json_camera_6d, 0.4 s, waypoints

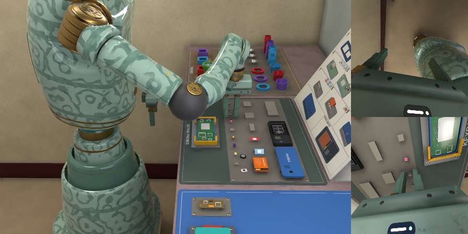R 174 -15 1206, 3 86 50, -100 0 5, 19. L -97 -4 1701, 3 86 51, -3 51 -86, 110. Base. Camera 1433, -4 -86 -51
{"right": {"position": [0.174, -0.015, 1.206], "rotation": [-0.040, 0.505, -0.862, -0.999, 0.002, 0.048], "gripper": 0.019}, "left": {"position": [-0.097, -0.004, 1.701], "rotation": [0.999, -0.009, -0.044, -0.034, 0.507, -0.861], "gripper": 0.110}, "base": [0.000, 0.000, 0.000]}

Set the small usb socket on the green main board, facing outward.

{"right": {"position": [0.174, -0.016, 1.205], "rotation": [-0.040, 0.505, -0.862, -0.999, 0.002, 0.048], "gripper": 0.007}, "left": {"position": [-0.097, -0.004, 1.701], "rotation": [0.999, -0.009, -0.044, -0.034, 0.507, -0.861], "gripper": 0.110}, "base": [0.000, 0.000, 0.000]}
